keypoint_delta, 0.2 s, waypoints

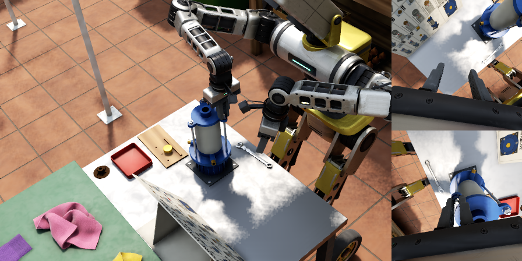R -23 1159 1194, 0 100 1, -82 0 -58, 12. L 85 1101 1009, -25 97 7, 26 0 96, 50. Base. Camera 1438, -7 71 70, 100 10 0

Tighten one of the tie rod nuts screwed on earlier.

R501501499491500489508500506 L500500499 B500500500
